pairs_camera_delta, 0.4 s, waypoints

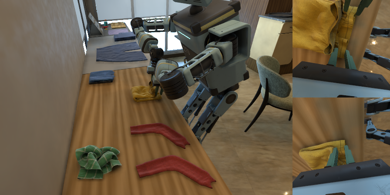R 59 -95 1253, -5 94 34, 98 -2 18, 22. L 80 -30 1153, -15 72 68, 97 -1 23, 22. Base. Camera 1445, -4 -84 -55

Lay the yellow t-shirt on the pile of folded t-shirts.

R: position x=+31 y=-5 z=+5 rotation rx=+1.6 ry=+2.5 rz=-5.1 | L: position x=+30 y=-5 z=+5 rotation rx=+1.2 ry=+4.0 rz=-4.5 | base forward=+0 left=+0 turn_left=+0.0
